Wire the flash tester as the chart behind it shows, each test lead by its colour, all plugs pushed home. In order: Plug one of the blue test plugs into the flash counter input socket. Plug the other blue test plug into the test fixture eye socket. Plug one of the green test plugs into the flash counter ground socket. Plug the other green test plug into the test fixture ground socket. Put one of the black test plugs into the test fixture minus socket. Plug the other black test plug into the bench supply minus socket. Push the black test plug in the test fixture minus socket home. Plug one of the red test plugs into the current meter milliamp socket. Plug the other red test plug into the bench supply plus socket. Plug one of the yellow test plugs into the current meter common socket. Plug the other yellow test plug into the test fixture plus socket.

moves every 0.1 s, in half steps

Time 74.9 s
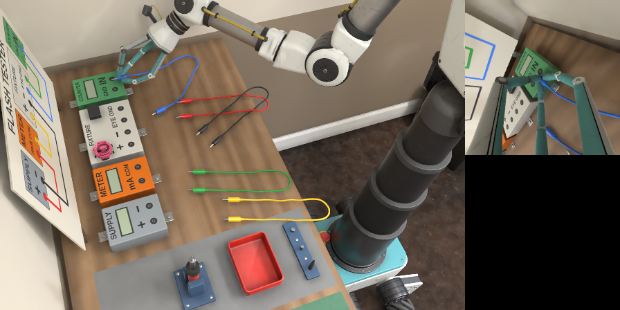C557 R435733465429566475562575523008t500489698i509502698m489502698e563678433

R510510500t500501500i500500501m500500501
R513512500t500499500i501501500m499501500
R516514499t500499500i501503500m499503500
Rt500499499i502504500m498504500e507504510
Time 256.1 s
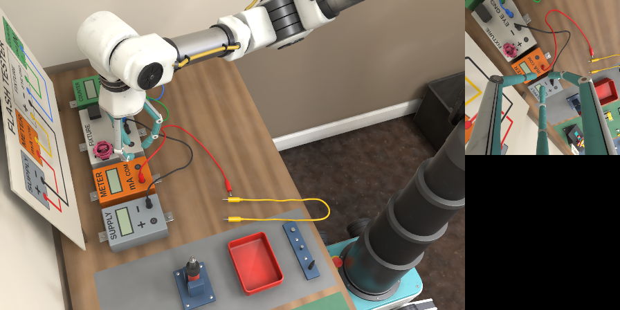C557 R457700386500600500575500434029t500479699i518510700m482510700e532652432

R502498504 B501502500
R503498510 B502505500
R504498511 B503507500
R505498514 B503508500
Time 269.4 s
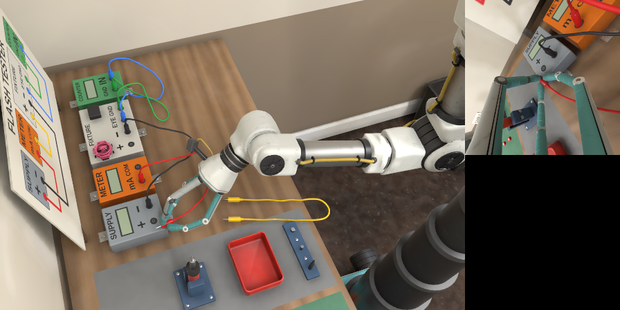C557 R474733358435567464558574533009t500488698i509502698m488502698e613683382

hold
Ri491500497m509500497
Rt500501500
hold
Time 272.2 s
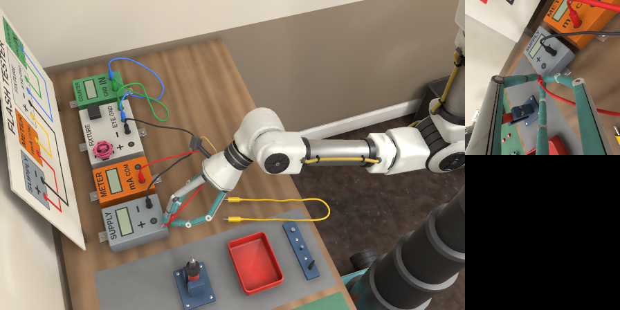C557 R477730358436569466559572537006t500483698i505503697m496503697e615683381

R492464494544476491500t500513496i485491493m515490493e447506521
R489466494554468488500t500514496i484491493m516490492
R487470498559462484500
R484474498559458481500
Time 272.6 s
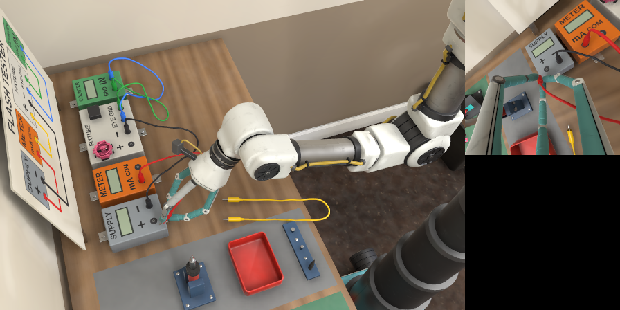C557 R475726359448583480552549570005t500484698i505503697m496503697e603684385

R481476498557456477500
R480478500554456475500
R478480499552454471500
R480482497550452470500
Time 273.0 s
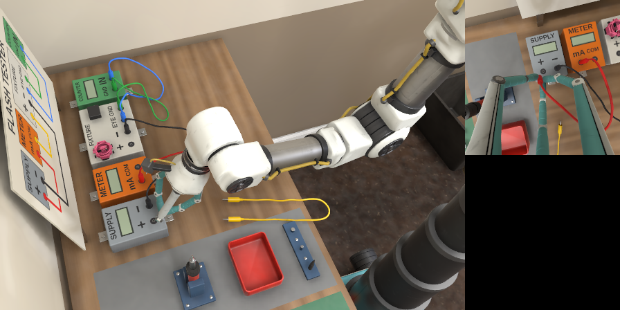C557 R472723360466594498533514593005t500484698i505503697m496503697e582682388

R478484496547450467500e377464508
R478488496542450464500e382458501
R477490498536454465500e390456493
R478492496531458466500i484492492e405456487
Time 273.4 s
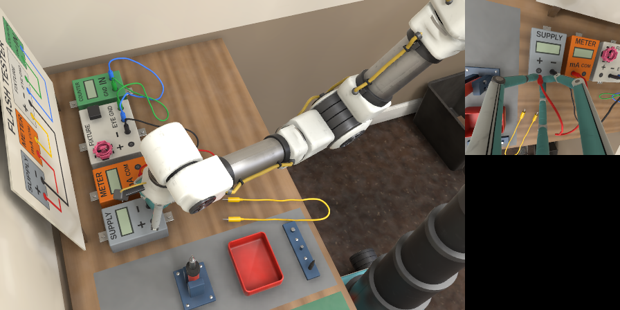C557 R469722360485598516502484599005t500484698i504503697m496503697e561675388

R484494495523464470500
R487494498516472475500
R494496498509484484500
R498496499505492494500
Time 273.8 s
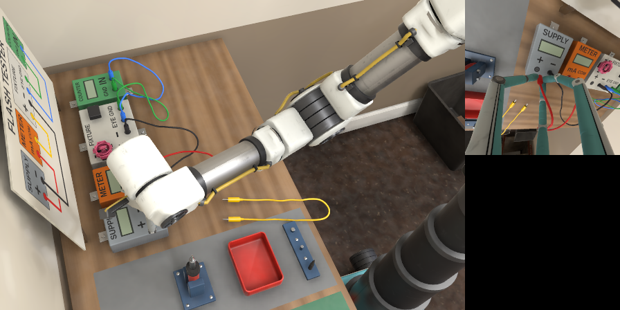C557 R467721361496597524484475596005t500484698i504503697m496503697e549669385

hold
hold
hold
hold
hold
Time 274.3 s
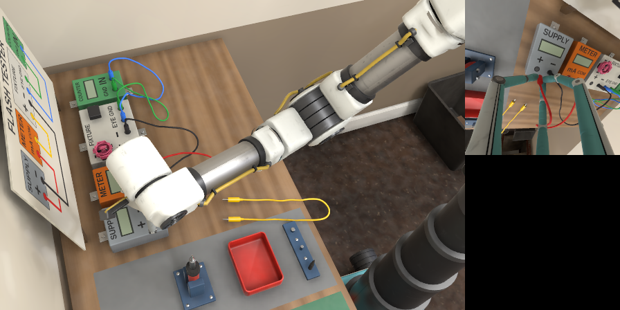C557 R467721361496597525483475595005t500484698i504503697m496503697e549668385

hold
hold
R498510503485500496500
R494520505472500491500
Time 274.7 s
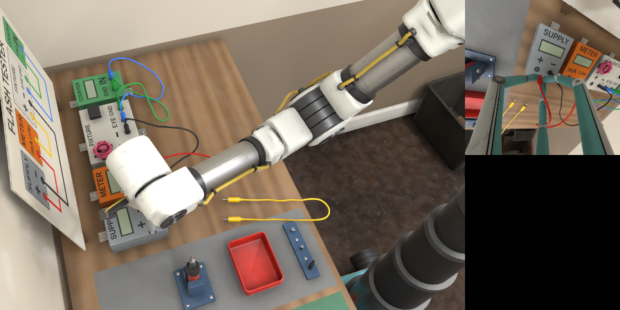C557 R467722361496597523483477596005t500484698i504503697m496503697e549669386

R495526506474500491500
R499524502
R501518498
R502510497
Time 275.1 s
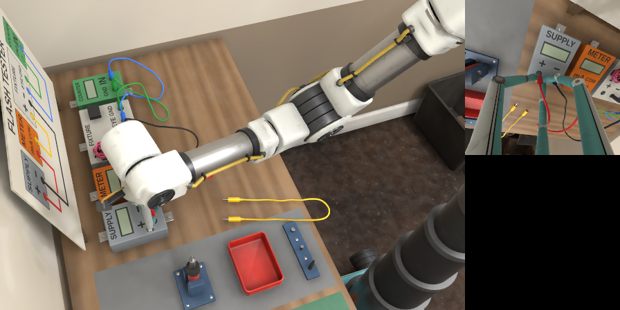C557 R466727361501599511482489598005t500484698i504503697m496503697e549669387

R502506497
R504506498
R503504500
R503504500
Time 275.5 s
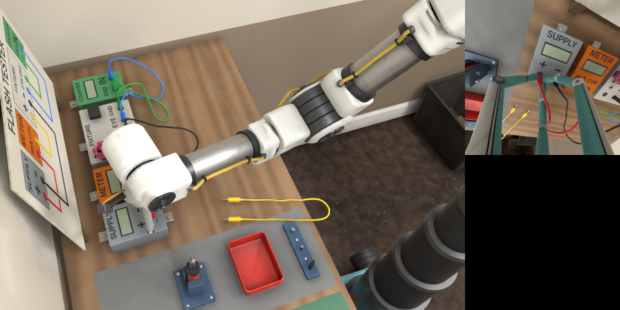C557 R466728361500599511482489598005t500484698i504503697m496503697e549669387

hold
hold
hold
hold
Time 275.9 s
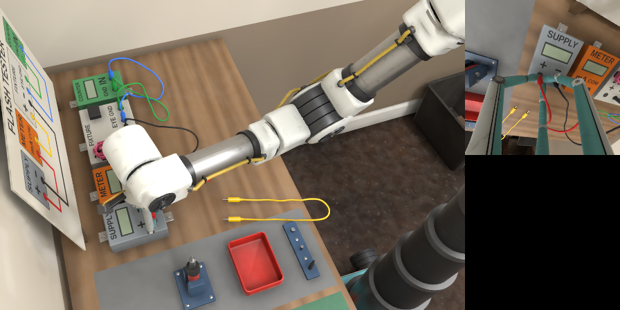C557 R466729361500599511482489598005t500484698i504503697m496503697e549669387

hold
hold
hold
R501504498t500517494i480490490m520488490
R501512498t500523491i473485485m527484485
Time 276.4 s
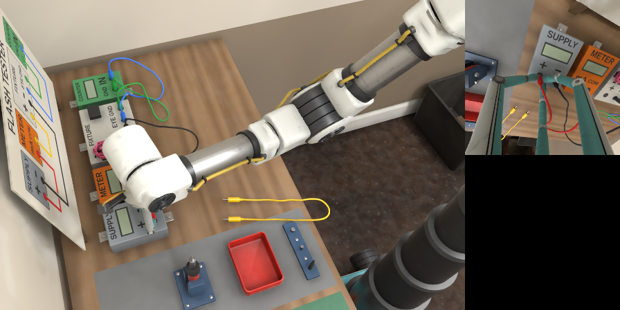C557 R466729361500599511482489598005t500485698i504503697m496503697e549669387

R503516500t500524491i472485484m528483484
R504516501t500523491i471484484
R504514501i472484485
R506514502m529482484
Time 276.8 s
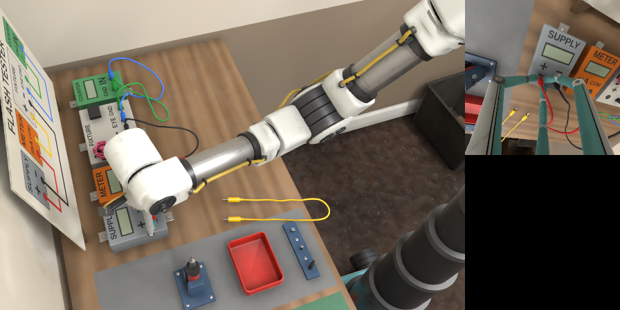C557 R466731361500599511482489598004t500486697i504504697m496504697e550669387

R506516502t500522492m529482483
R504514501
hold
hold
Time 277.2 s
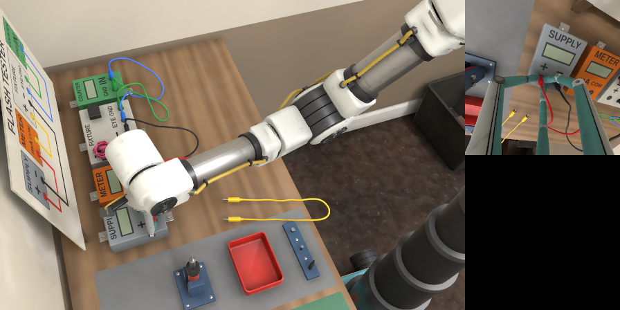C557 R466732360500599511482489598004t500486697i504504697m496504697e550669387

R506512502
hold
Rt500517494i478486488m524486487
R504506501t500506498i491494496m509494496
R503500500t500499500i500500501m499500500
R501498498t500499500i501501500m499501500
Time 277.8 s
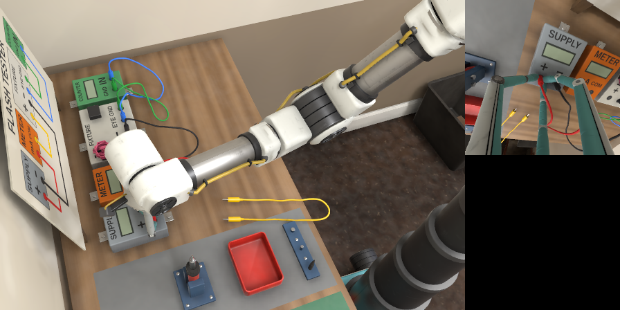C557 R466732361500599511482489598008t500484697i505505698m495505698e550669387

R501496498500500500500
R504482498494500501500
R504464498489500502500e501500516
R504452498484500501500m500499500
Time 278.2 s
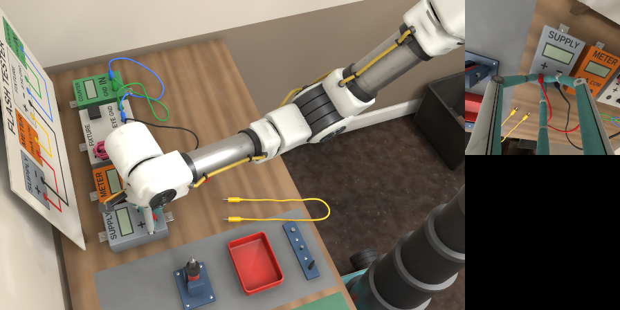C557 R466729360500600507482493598009t500484697i506505697m494506698e550670388

R504452498483500500500
R504466498
R503482500494500501500t500499501i506503501m494503501
Rt500499502i507503502m493503501
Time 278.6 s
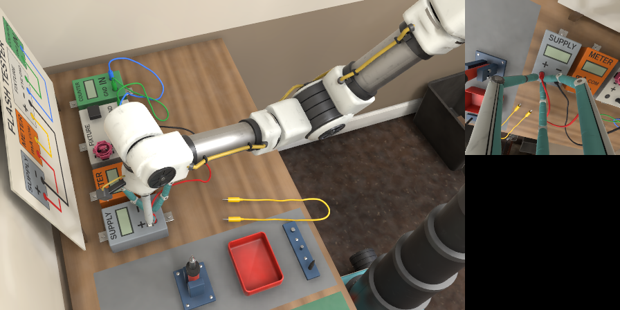C557 R466723360500600500482500598014t500483698i509507698m491507698e551670389

Rt500497502i502500502m499499501
Rt500502501i499498501
Rt500504500i497497500
Rt500505500i496497500m504498500
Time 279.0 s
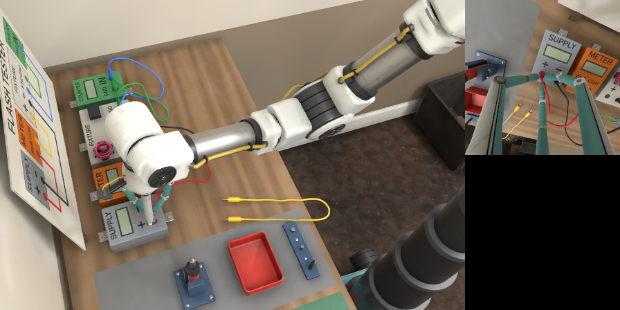C557 R466723360500600500482500598010t500486699i509505699m492505699e551670389

Rt500505500i496498500m504498500
Rt500504500i496498500m504498500
Rt500505500i496498500m504498500
Rt500504500i496498500m504498500
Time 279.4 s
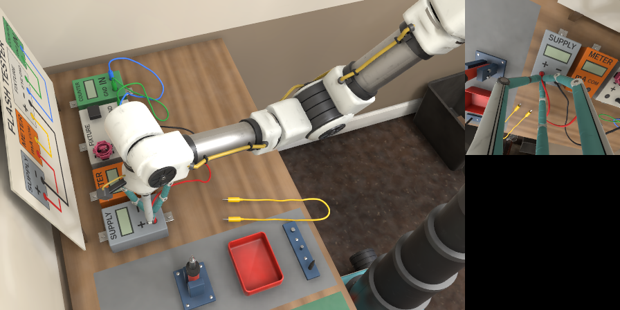C557 R466723360500600500482500598002t500491700i506503700m495503700e551670389

Rt500505500i495497500m505497500
R504506498t500506500i494497500
R504514498i497499499m507496499
R506522499t500506498i492496497m508495497
R506528499t500510496i486492494m513492494
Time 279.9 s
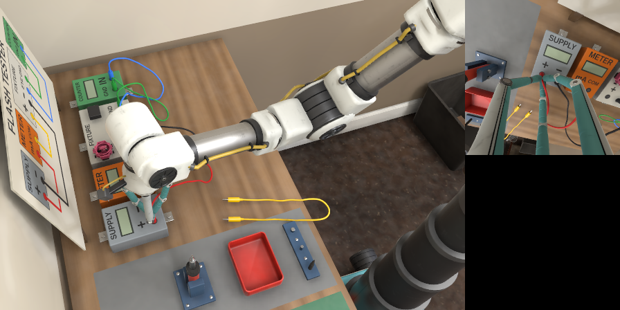C557 R466724360499600500482500598001t500492701i506504701m495504701e551670389

R507534500
R510538500
R512542501
R512544501m512491495
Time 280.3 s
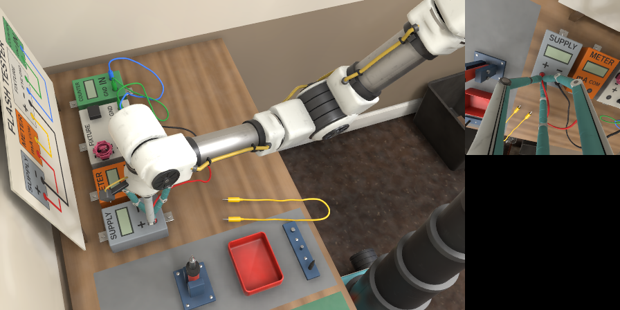C557 R466725359498600500482500598000t500493699i505504700m497505700e551670389

R512544501501500496500t500511497i485490495m513489494
Rt500513496i484490495m514489494
R510540500t500514496i483490495m516488493
Rt500515495i482489494m517487492
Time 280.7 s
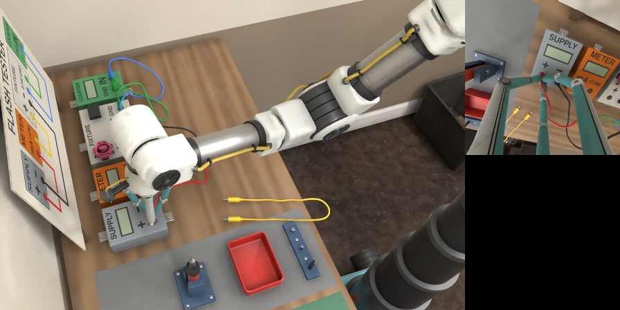C557 R466725360498600500483500598000t500492700i505503699m497505700e552670389

Rt500516495i480488493m518486491
Rt500517494i479487492m520485490
R510538500t500518493i478486491m521485489
R506522499t500519493i476486491m522484489
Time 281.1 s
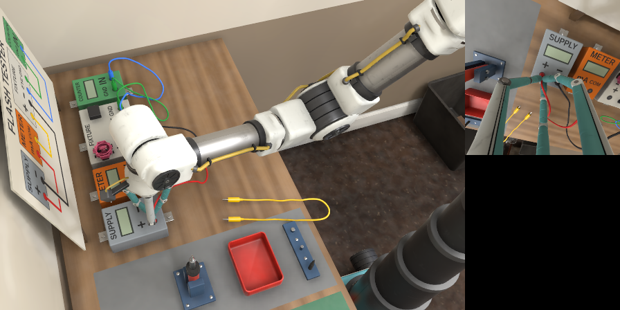C557 R466725360498600500483500598000t500492699i505503698m497505700e552670389

R503502500i476485490m523484488
R501500498t500513495i483490493m515488492
R504502498t500500498i499499498m497497497
Rt500489500i511507501m485505500
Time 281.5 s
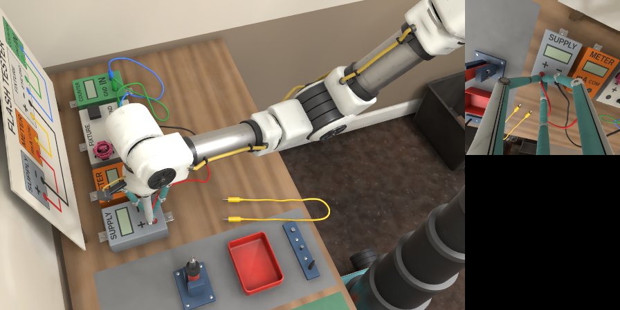C557 R466724360500600500482500598000t500491699i505502698m499505699e551670389

Rt500488500i514508501m482506500
Rt500489501i514508502m485507501
Rt500497500i505503500m495502500
hold
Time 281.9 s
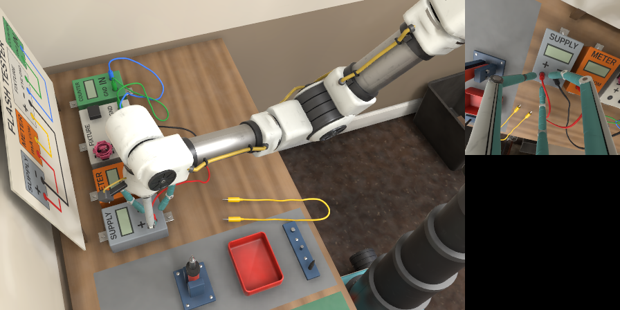C557 R466725360500600500482500598031t500478699i519511699m481511699e551670389

R502494497t500502500i498499500m501499500
R502472497t500504499i495497499m505498499
R502442494t500516494i479488492m521488492e484490501
R504422495t500502499i497498499m503499499e479486502
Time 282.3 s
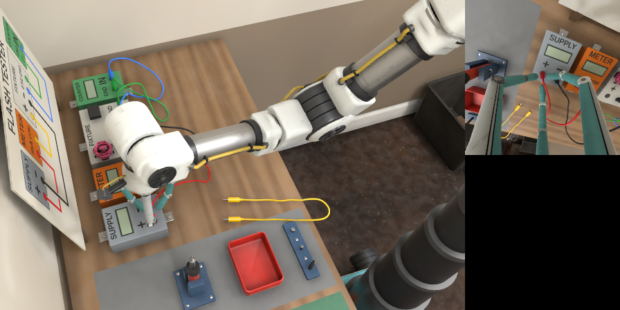C557 R466721359500600500482500598013t500486697i510506697m489506697e551670389

R502416497t500495503i506503503m494503503e474482505
R501414498t500491504i511507505e458468553
R501418498i505503502e443452593
R503444502i501501500e454456585
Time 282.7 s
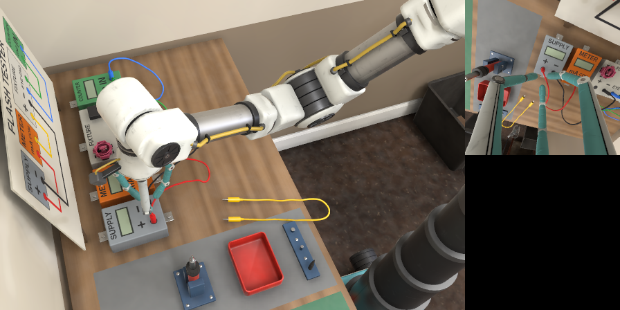C557 R466706359499600501482499598025t500481700i517509700m484509700e544665396

Re475474546
hold
R504498498
hold
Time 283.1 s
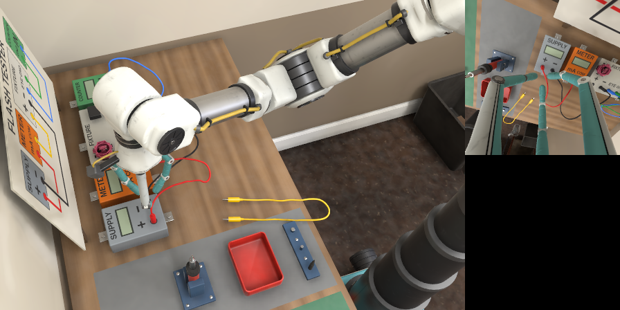C557 R466703359500600500482500598025t500481700i516510699m484509700e541662402

hold
hold
R503498500500498500500
R503500500500496500500
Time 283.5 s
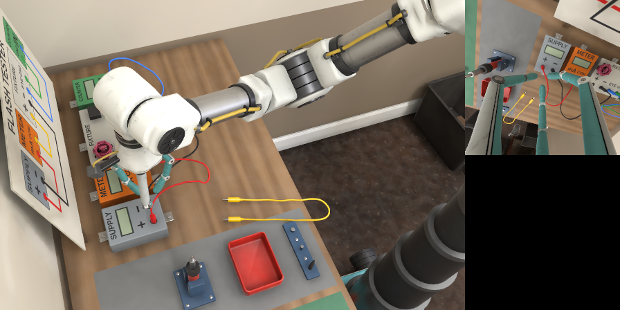C557 R467703359500600500482500598025t500481700i516510699m484509700e541662402

R506504502502492501500
R506508505502486504500e508506506
R508512506502482504500e514508508
R510516510502476504500e516510509
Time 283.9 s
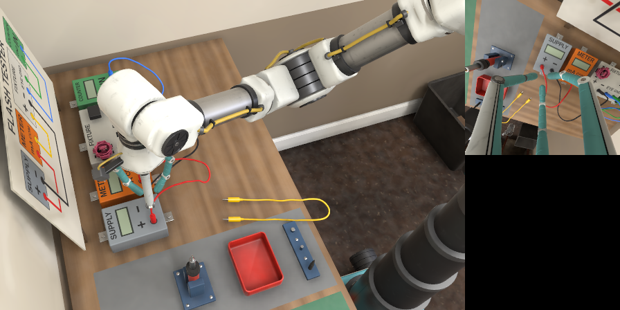C557 R467705360499600501475499597025t500481700i517510699m484509700e543663403

R512518511504470505500e518510513
R514522515505466506500e524514515
R515524516507460508500e525514516
R517528518508456506500e530516520
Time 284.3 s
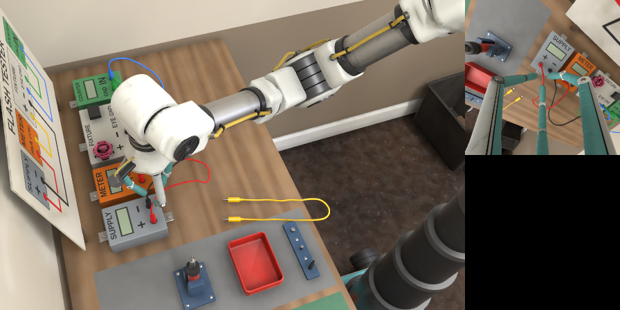C557 R469709363495600503455495589025t500481700i517510699m484509700e547665405

R518530519510450507500e532516521
R522532521511446506500e536518525
R522532524512440507500e540518527
R525530524514436508500e544518528
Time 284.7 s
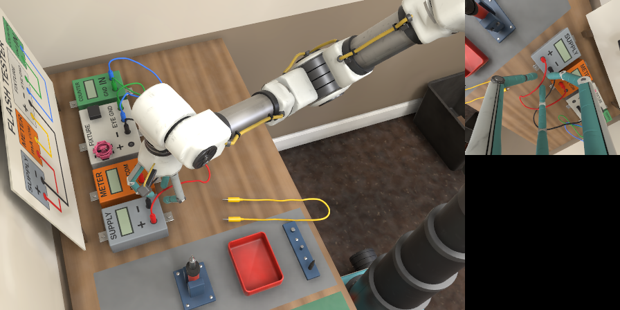C557 R472715367489599507428488569025t500481700i517510699m484509700e553669410

R528532523517432508500e547516530
R531530526518428506500e552516531
R532530527521426506500e553514532
R534528525521422506500e555514533
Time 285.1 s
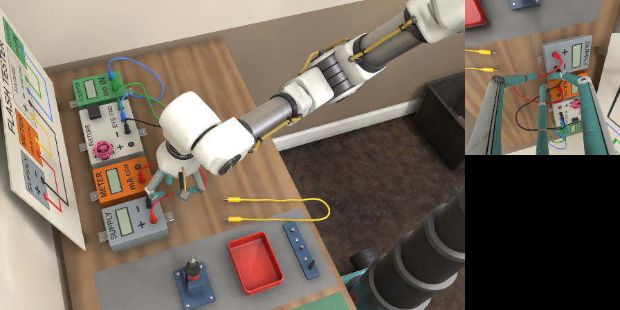C557 R476721372481598510407479529025t500481700i517510699m484509700e563672415

R536526525524420505500e556512535
R539524524526416505500e558510536
R540520523529414504500e560506537
R542518521532412504500e560504537
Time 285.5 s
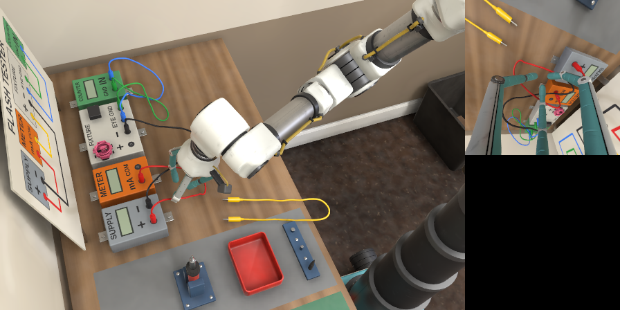C557 R482726377472595513406476475025t500481700i517510699m484509700e574674421

R544514518533412502500e561500535
R545510516536412502500e562498537
R546506515537410500500e562496537
R548504513539410502500e561494538
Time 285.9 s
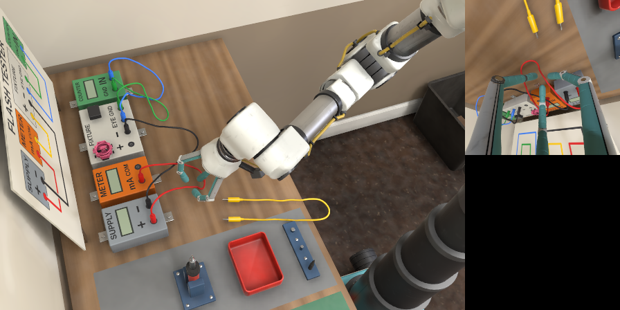C557 R489728381462591515436486424025t500481700i517510699m484509700e585674428

R547500510539412502500e561490538
R547498507539414502500e560488537
R547494507542414501500e558484536
R548492503542416501500e556484535
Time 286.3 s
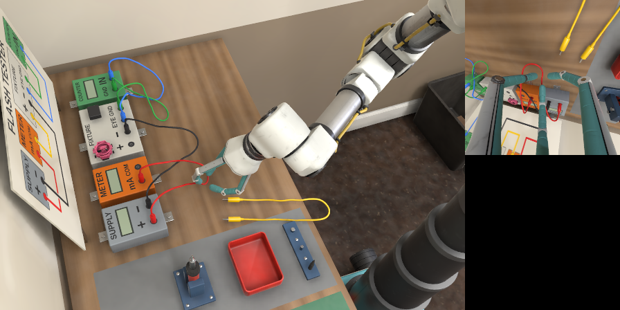C557 R497728383454588513487508401025t500481700i517510699m484509700e596672434

R547488500542418501500e555482533
R547488497540422503500e553480532
R544484498540424503500e550478533
R544484498540428503500e549476531
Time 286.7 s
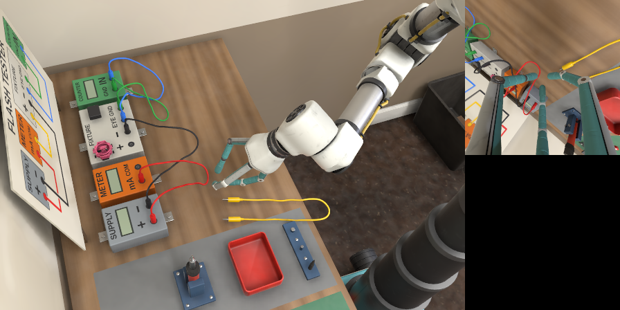C557 R505726383447584510535533412025t500481700i517510699m484509700e606669440

R542482497539432504500e544476531
R540482493536436505500e541476528
R539482492535440504500e538476526
R536480492532444504500e535474524
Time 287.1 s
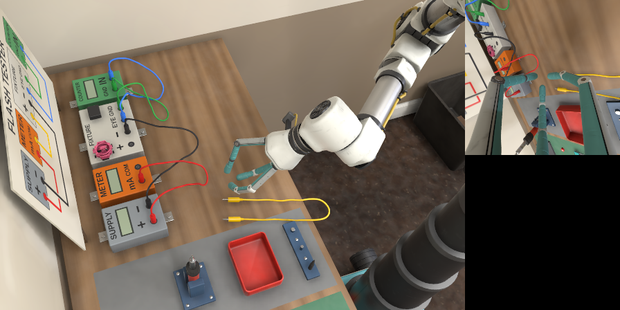C557 R511722382441581506565551444025t500481700i517510699m484509700e613665444

R532482491532448504500e530476523
R529482492529454504500e527478520
R526484492525460504500e524480518
R523484492522464504500e522480517
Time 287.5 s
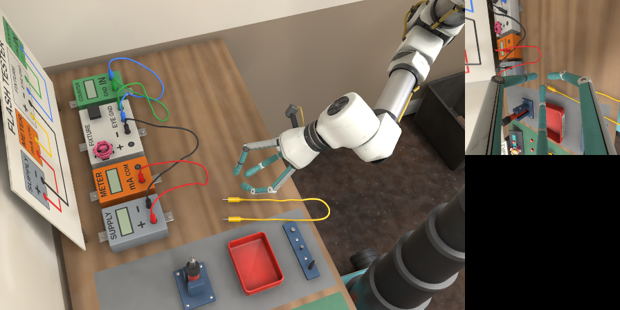C557 R517719380438579502576560476025t500481700i517510699m484509700e619661447

R520486493519470504500e520482517
R518488493515474504500e515484514
R514490495512480501500e510486513
R511492496509486502500e507488510
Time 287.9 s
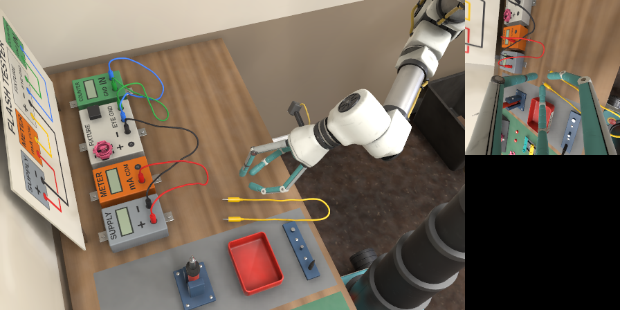C557 R520717379437577499577563496025t500481700i517510699m484509700e622659449

R505494496506490502500e504492508
hold
R501498498
hold
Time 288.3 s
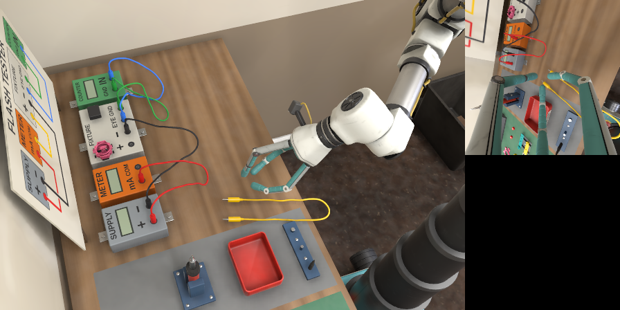C557 R521717379436577498577564502025t500481700i517510699m484509700e622659450

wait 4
R500500497
hold
hold
hold
R500532497
R500566497
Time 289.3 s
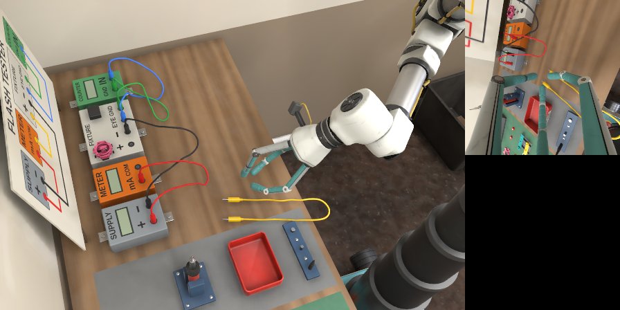C557 R520718379436577498577564501025t500481700i517510699m484509700e622659450

R500590497
R501588498
R501560498
hold
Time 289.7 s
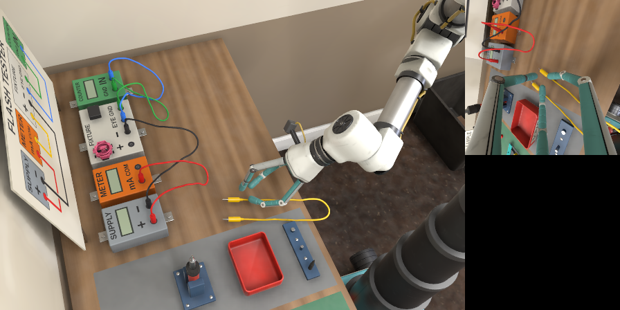C557 R520734379436577499577564501025t500481700i517510699m484509700e623661447

hold
hold
R487508498
R473518500
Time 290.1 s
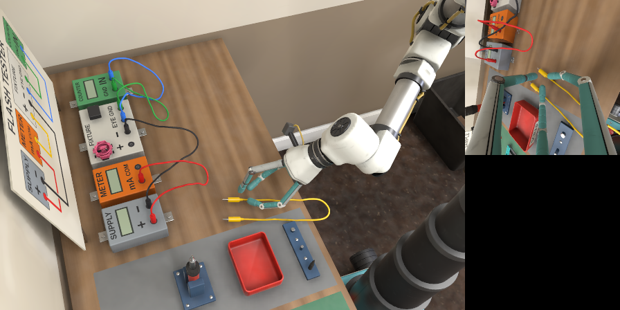C557 R519735379436577498577564501025t500481700i517510699m484509700e623661447

R464526501
R464526501
R472530501e485512486
R478532499e491512486
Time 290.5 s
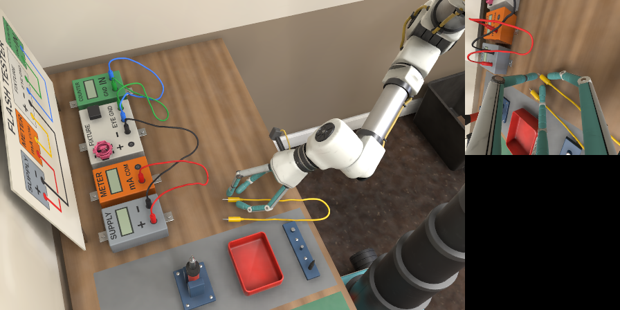C557 R513741379436577498577564501025t500481700i517510699m484509700e619664445

R490532497
R497528498
R501522498
Rt500505500i497503502m503502502
